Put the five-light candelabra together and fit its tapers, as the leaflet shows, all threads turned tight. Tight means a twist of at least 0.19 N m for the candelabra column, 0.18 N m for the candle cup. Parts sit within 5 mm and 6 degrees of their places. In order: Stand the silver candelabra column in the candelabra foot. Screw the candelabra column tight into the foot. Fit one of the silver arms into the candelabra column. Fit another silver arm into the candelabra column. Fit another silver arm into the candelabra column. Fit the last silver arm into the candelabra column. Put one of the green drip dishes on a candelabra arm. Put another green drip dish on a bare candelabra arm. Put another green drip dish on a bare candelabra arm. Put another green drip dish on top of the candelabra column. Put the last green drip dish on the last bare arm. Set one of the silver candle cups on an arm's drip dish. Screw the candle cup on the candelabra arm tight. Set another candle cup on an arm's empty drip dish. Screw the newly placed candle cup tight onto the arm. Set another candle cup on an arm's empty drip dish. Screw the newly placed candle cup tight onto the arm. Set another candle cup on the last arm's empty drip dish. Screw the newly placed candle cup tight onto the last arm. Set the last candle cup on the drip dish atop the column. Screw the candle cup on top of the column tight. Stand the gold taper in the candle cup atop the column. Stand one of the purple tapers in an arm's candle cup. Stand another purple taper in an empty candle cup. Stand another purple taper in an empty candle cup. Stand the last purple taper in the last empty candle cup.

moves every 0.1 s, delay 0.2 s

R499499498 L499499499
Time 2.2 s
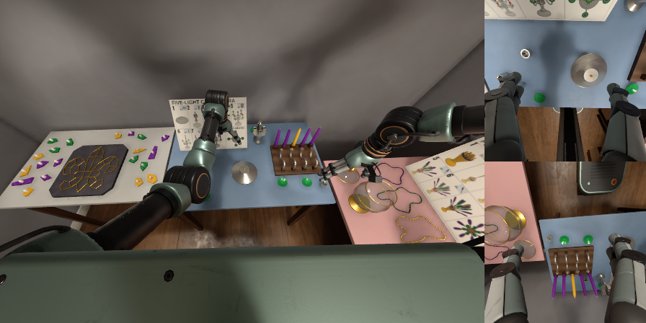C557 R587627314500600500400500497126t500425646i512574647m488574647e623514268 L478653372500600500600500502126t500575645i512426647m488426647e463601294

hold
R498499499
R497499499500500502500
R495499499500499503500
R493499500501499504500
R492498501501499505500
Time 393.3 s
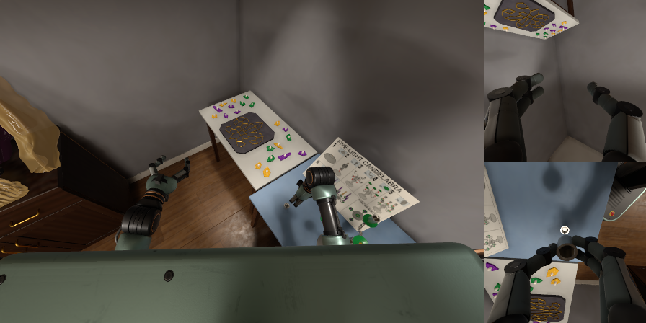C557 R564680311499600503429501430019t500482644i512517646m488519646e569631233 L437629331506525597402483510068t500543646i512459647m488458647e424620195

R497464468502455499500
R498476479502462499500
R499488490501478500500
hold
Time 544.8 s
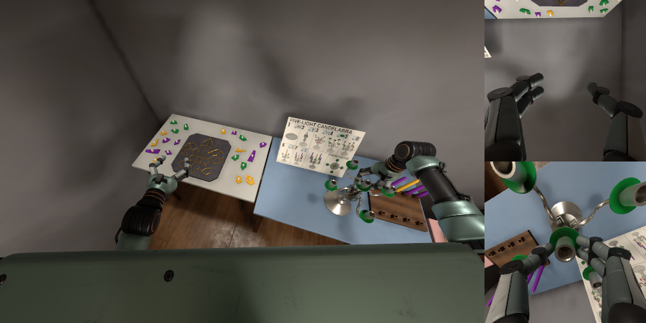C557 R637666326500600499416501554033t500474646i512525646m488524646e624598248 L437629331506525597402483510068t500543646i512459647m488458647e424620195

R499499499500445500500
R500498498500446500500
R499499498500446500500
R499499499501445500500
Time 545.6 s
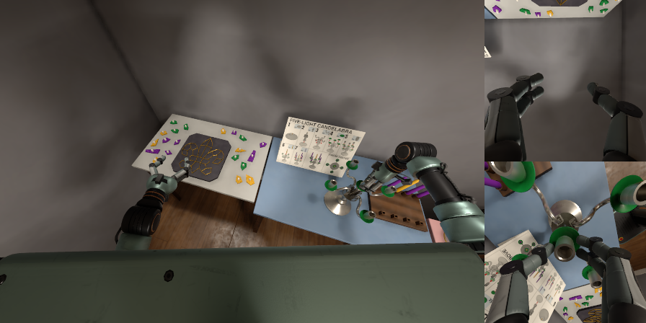C557 R638666326500600501446500416033t500474646i512525646m488524646e625597247 L437629331506525597402483510068t500543646i512459647m488458647e424620195

R499499499500498500500
hold
hold
R499499499t500505500i500496500m500496500
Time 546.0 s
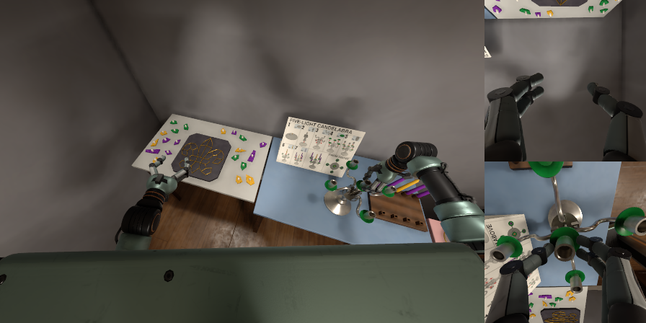C557 R638666326499600500472500404033t500474646i512525646m488524646e625597248 L437629331506525597402483510068t500543646i512459647m488458647e424620195

R499499499500501500500m500495500
Rt500505500i500496500
R499499499500502500500t500500499i500496500m500495500
R498499499500507500500i500496500
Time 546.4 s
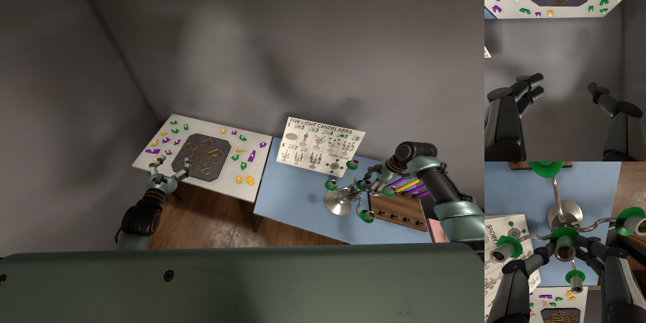C557 R638666326499600500472500404026t500477646i512521646m488520646e624597248 L437629331506525597402483510068t500543646i512459647m488458647e424620195

R498498498500514500500t500503499i500499500m500499500
R499498499500531499500t500509498i500497499m500497499
R500498499500547499500t500514496i500494497m500493497
R499499499500556500500t500514495i500493497m500491496
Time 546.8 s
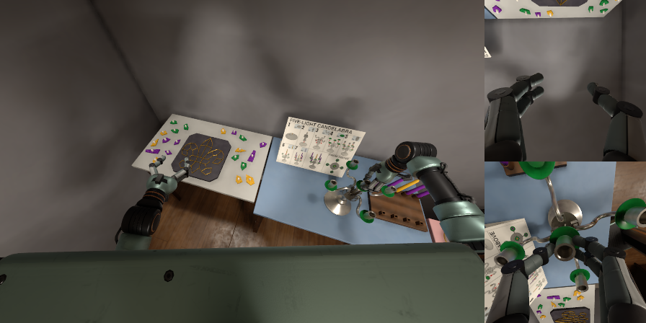C557 R637666326499600500458500409024t500477645i512519646m488518647e624598248 L437629331506525597402483510068t500543646i512459647m488458647e424620195

R499499498500557500500t500513496i500492498m500491497
R498498498500558500500i500492498
R498498498499558500500
R498499498499557500500
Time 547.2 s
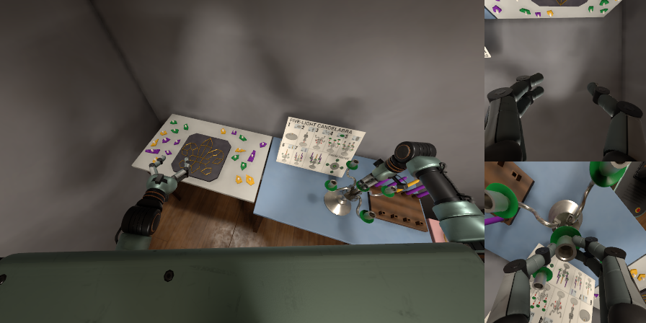C557 R638666326500600500406500466020t500480645i512517646m488517646e624598248 L437629331506525597402483510068t500543646i512459647m488458647e424620195

R498499498499558500500
R498498498500558500500
R498499499500557500500
R498499499500557500500
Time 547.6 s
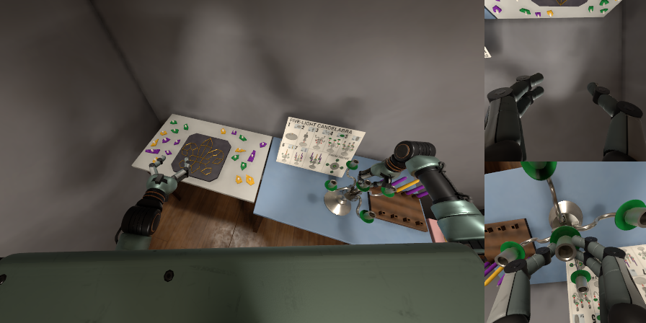C557 R638666326500600499412501547020t500480645i512517646m488517646e624598248 L437629331506525597402483510068t500543646i512459647m488458647e424620195

R498499499500557500500
R498499499500557500500
R498499499500557500500
R498499499500557500500
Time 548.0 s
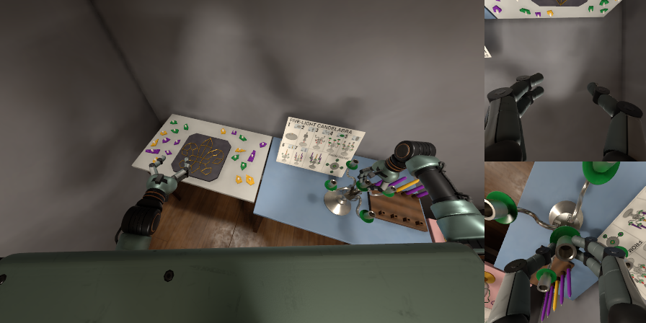C557 R638667326500600499474501597019t500481645i512517646m488517646e623598249 L437629331506525597402483510068t500543646i512459647m488458647e424620196

R498499500499558500500
R498499500499558500500
R499499500500557499500
R499499499500557499500
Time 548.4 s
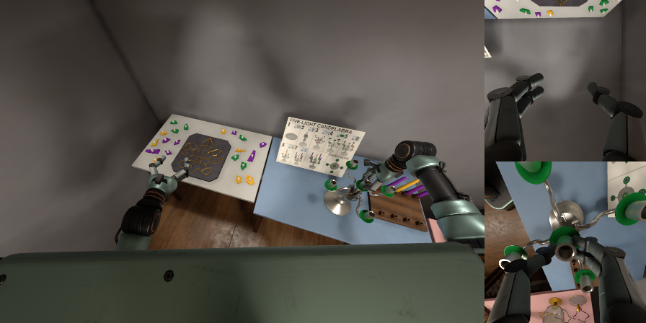C557 R637667326498600498563502578020t500481645i512517646m488517646e623598249 L437629331506525597402483510068t500543646i512459647m488458647e424620196

R499499499500557500500
R499499500500558500500
R499499500499557500500t500511496i500493498m500493498
R499499499499558500500
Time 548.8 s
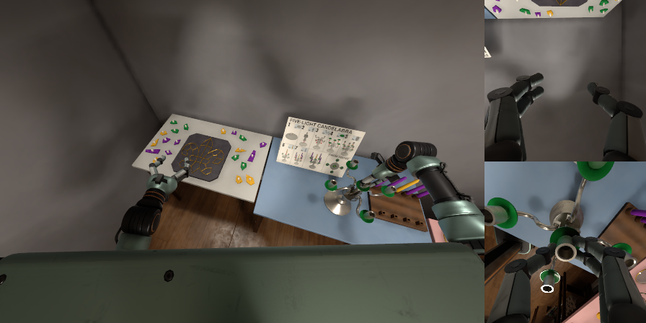C557 R638667326498600499598502518019t500481645i512518646m488517646e624598248 L437629331506525597402483510068t500543646i512459647m488458647e424620195

R500499499500557500500
R500499499500557499500
R500499499499557499500
R500499499499556500500
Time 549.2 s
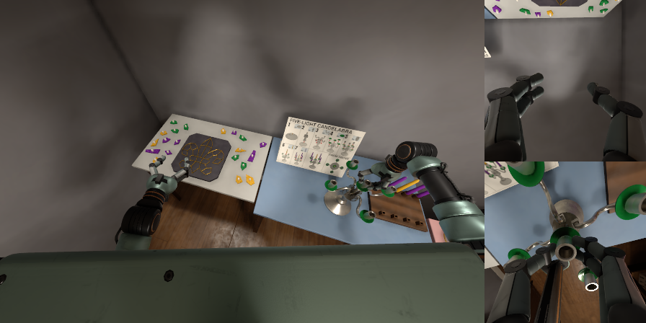C557 R637667326498600500579502439020t500481645i512518646m488517646e624598248 L437629331506525597402483510068t500543646i512459647m488458647e424620195

R500499498500553500500
R499499498500534500500
R499499498500513500500
hold
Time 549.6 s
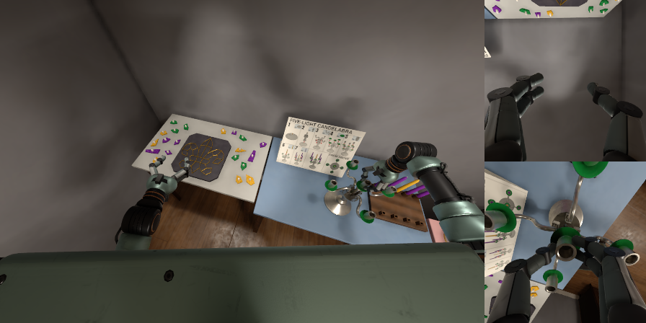C557 R638667326499600501515501401020t500481645i512518646m488517646e624598248 L437629331506525597402483510068t500543646i512459647m488458647e424620195

hold
Rt500508497i500495498m500495498
R500499497t500503499i500498499m500498499
R500499497500499500500t500499500i500501500m500501500
R500499498500495500500t500498500i500502500m500502500
R500499498500477500500t500498500i500504500m500504500
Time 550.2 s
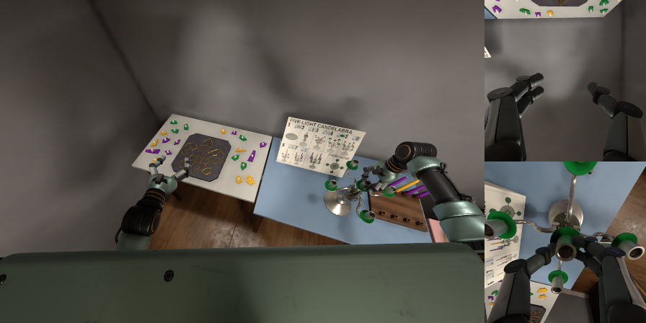C557 R638667326499600500510501401021t500480645i512518646m488517646e624597248 L437629331506525597402483510068t500543646i512459647m488458647e424620195

R500499498501458500500t500497500i500505500m500505500
R499499499501447500500
R499499499501444500500
R498498499500444500500
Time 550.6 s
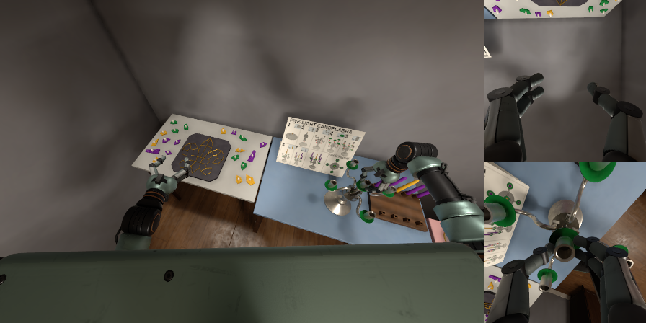C557 R638667325498600500540501408028t500476646i512521646m488521646e624597248 L437629331506525597402483510068t500543646i512459647m488458647e424620195

R498498499500444500500m500501500
R499498500501446500500i500501501
R500499500501445500500
R500499499501444500500
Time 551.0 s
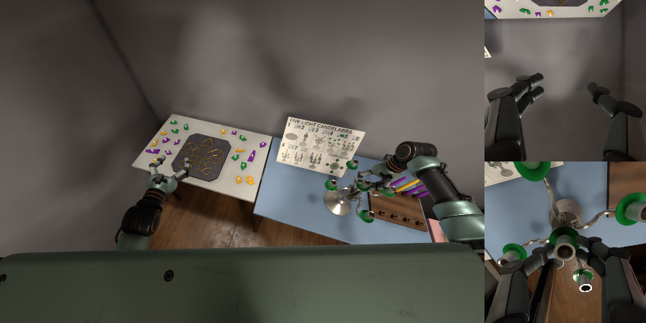C557 R638667325498600499594501466031t500475646i512523646m488523646e624598248 L437629331506525597402483510068t500543646i512459647m488458647e424620195

R499499499501445500500m500501500
R499498499500446500500
R499498499500444500500t500499500
R499499499501444500500
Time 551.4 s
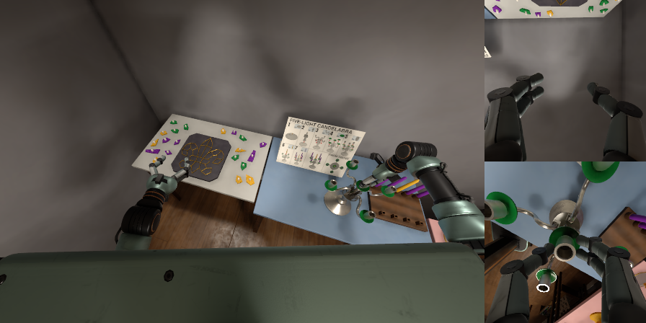C557 R638667326499600499590502543032t500475646i512524647m488524646e624598248 L437629331506525597402483510068t500543646i512459647m488458647e424620195

R499499499501444500500
R499499499500446500500
R499498499500445500500
R499499499500445500500
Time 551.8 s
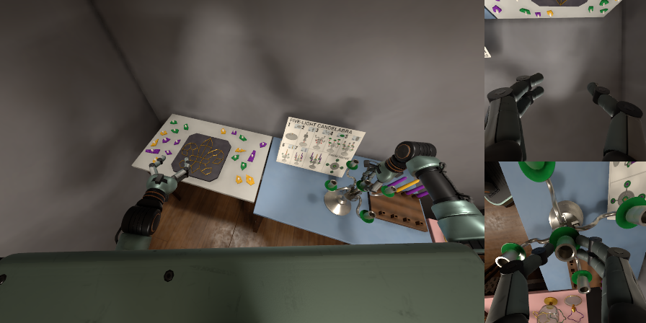C557 R638667326499600499531501595033t500474646i512524647m488524646e624598248 L437629331506525597402483510068t500543646i512459647m488458647e424620195

R499499498501445500500
R498499499501444500500
R499498499500445500500
R499498499500444500500
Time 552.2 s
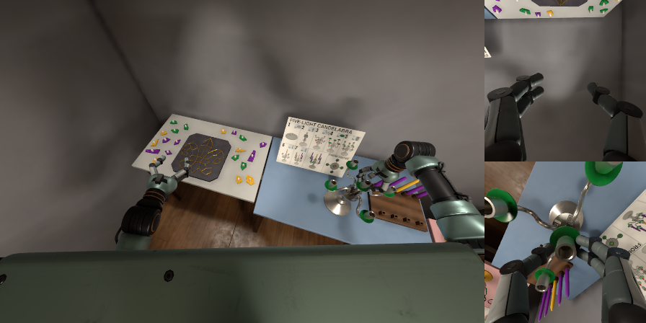C557 R638667325500600499453501588033t500474646i512524647m488524646e624598248 L437629331506525597402483510068t500543646i512459647m488458647e424620195

R499499499500448500500
R499499499500468500500
R499499499500487500500
hold
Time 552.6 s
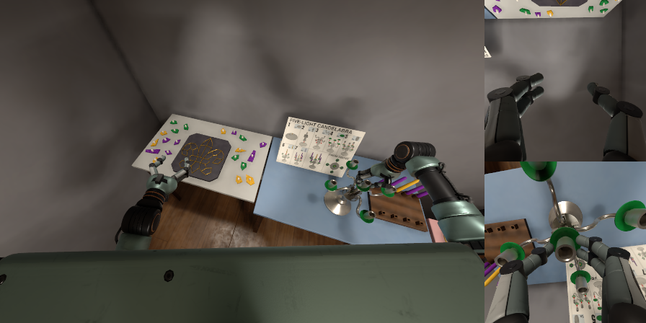C557 R638667326500600499404501529033t500474646i512524647m488524646e624598248 L437629331506525597402483510068t500543646i512459647m488458647e424620195

hold
R499498499t500505500i500495500m500497501
R499498500500501500500i500494500m500490501
Rt500505500i500494500m500494500
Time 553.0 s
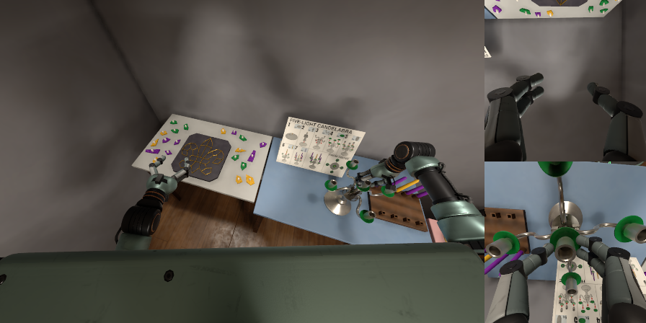C557 R638667326500600499402500518033t500474646i512524647m488524646e624598248 L437629331506525597402483510068t500543646i512459647m488458647e424620195

R499499499501502500500i500494500m500494500
R499499499501507500500t500505498i500496498m500497498
R499499499500514500500t500513495i500491496m500491496
R499499499499527500500t500520491i500487494m500486494
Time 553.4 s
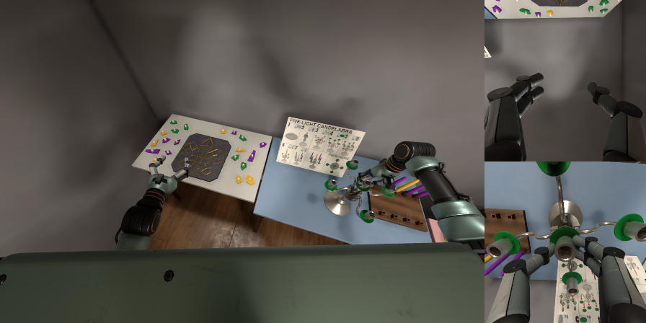C557 R638667326500600500402500521023t500478646i512518647m488518647e624598248 L437629331506525597402483510068t500543646i512459647m488458647e424620195

R499498499500538500500t500520492i500486495m500486495
R498498499500544500500t500521491i500485494m500485494
R498498499500545500500t500522491i500484494m500485494
R498498499500546500500t500522490m500484494
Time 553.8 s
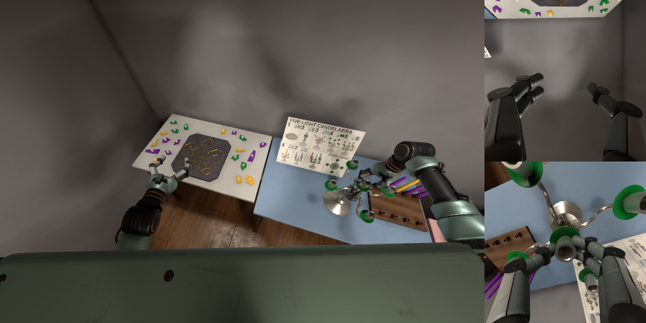C557 R638667326500600499420500560020t500480645i512518646m488516646e623598248 L437629331506525597402483510068t500543646i512459647m488458647e424620195

R498498499500543499500i500483493
R499498500500537499500t500522490
R499498500500529500500
R499498499500524500500
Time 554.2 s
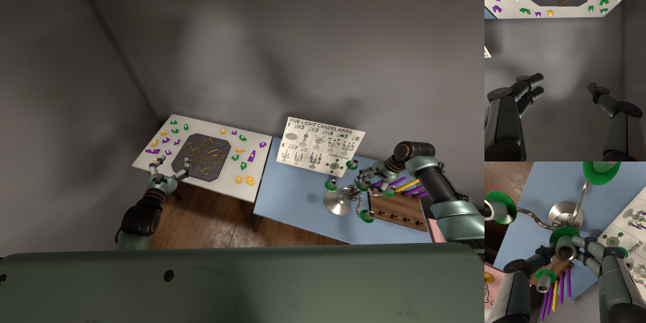C557 R637667326500600499471501596019t500480645i512518646m488516646e623598249 L437629331506525597402483510068t500543646i512459647m488458647e424620195

R499498499500523500500
R499498499500523500500
R499498500500522500500
R499498500500522500500
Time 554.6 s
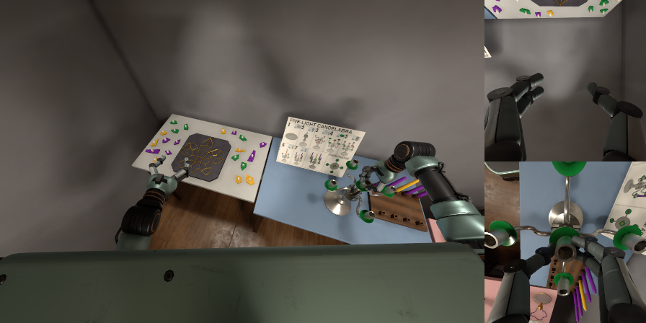C557 R637667326499600499507501600019t500480645i512517646m488516646e623598249 L437629331506525597402483510068t500543646i512459647m488458647e424620195

R499498499500523500500
R499498499500523500500
R499498500499522500500
R499498500499523500500
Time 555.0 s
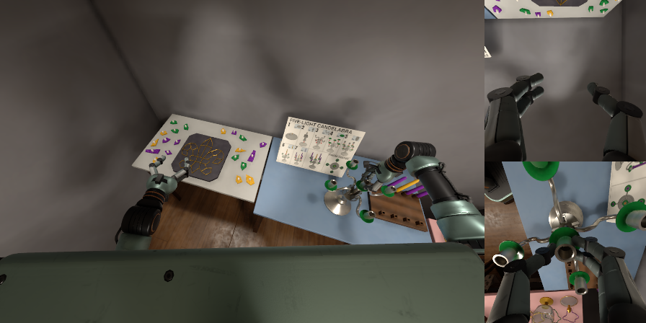C557 R638667326499600499539501592019t500480645i512517646m488516646e623598249 L437629331506525597402483510068t500543646i512459647m488458647e424620195

R499498499500523500500
R499498499500522500500
R499498499500522500500
R499498499500517500500
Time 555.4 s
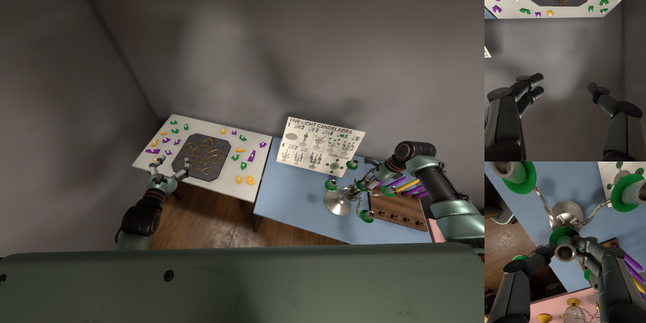C557 R638667326498600499567502575019t500480645i512517646m488516646e623599249 L437629331506525597402483510068t500543646i512459647m488458647e424620195

R499498499500511499500
R499498499500508500500
R499498499500507500500
R499498499500507500500
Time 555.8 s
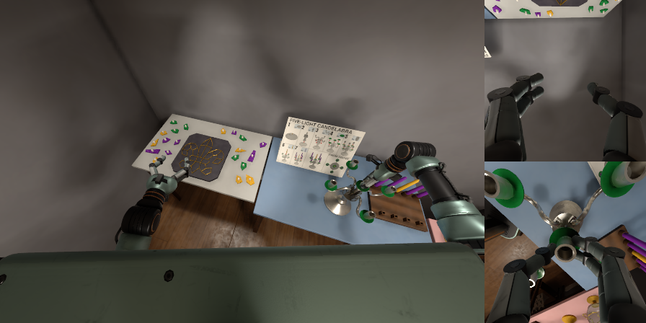C557 R637667326499600499581501558019t500480645i512517646m488516646e624598249 L437629331506525597402483510068t500543646i512459647m488458647e424620195

R499498499500507500500
R499498499500508500500
R499498499500508500500
R499498499500508500500
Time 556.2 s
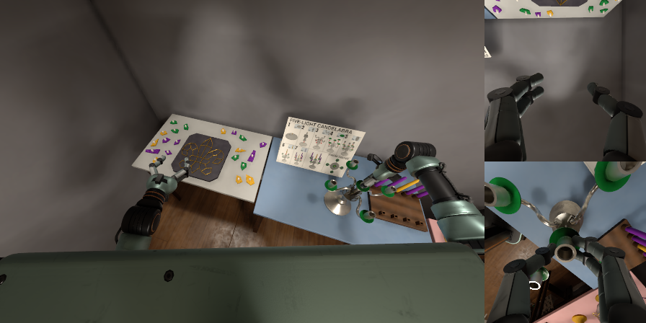C557 R637667326499600499588502548019t500480645i512517646m488516646e624598249 L437629331506525597402483510068t500543646i512459647m488458647e424620195

R499498499500508500500
R499498499500508500500
R499499499500498500500
hold
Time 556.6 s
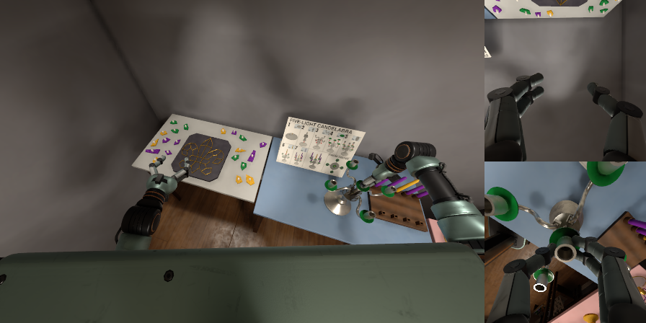C557 R637667326499600499592502539019t500480645i512517646m488516646e624598248 L437629331506525597402483510068t500543646i512459647m488458647e424620195

hold
hold
hold
R499498499500506500500
R499498499500512500500
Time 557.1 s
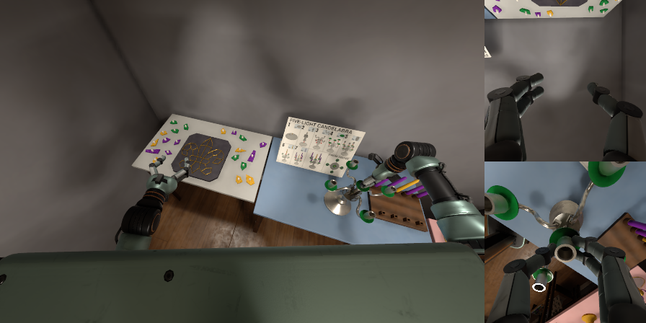C557 R638667326499600499591501542019t500481645i512517646m488516646e624598249 L437629331506525597402483510068t500543646i512459647m488458647e424620195

R499499499500515500500
R499498499500516500500
R499498499500516500500
R499499499500515500500
